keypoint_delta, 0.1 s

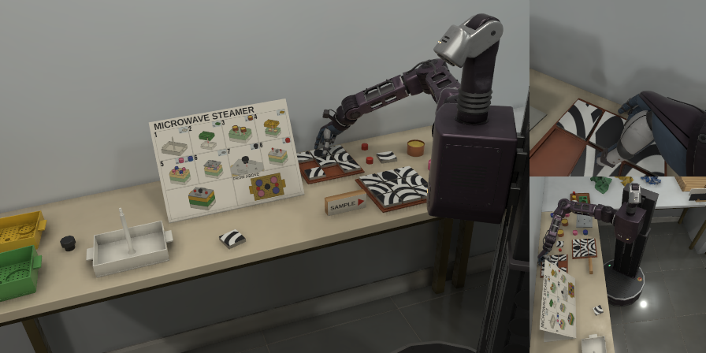R 125 821 1563, -40 88 -27, -25 18 95, 49, tips 13 -3 105, 12 81 105, 5 37 62, -8 34 54, -19 33 47. Base. Camera 853, -4 50 86, 100 8 0

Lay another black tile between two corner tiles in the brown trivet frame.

R500499499499501505501500497t500499500i500500500m500500501r500500501l501499503 B500500500
